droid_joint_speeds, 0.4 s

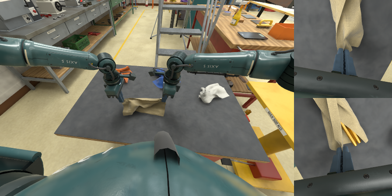R joints 93 20 -106 89 -84 69 -22, 474 -30 888, -1 11 -99, 100 -1 -1, 2. L joints 103 43 -120 104 -83 62 -34, 451 186 879, 1 -10 -100, -100 0 -1, 2. Torso joints 383. Base. Head 7 49. Camera 107 10 1308, 65 8 -75, 13 -99 0

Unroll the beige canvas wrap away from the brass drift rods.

[0.13, 0.11, 0.05, 0.30, 0.03, 0.07, 0.18, 1.00, 0.15, 0.08, 0.06, 0.19, 0.07, 0.14, 0.11, 1.00, 0.000, 0.000, 0.000, 0.000, 0.00, 0.00]
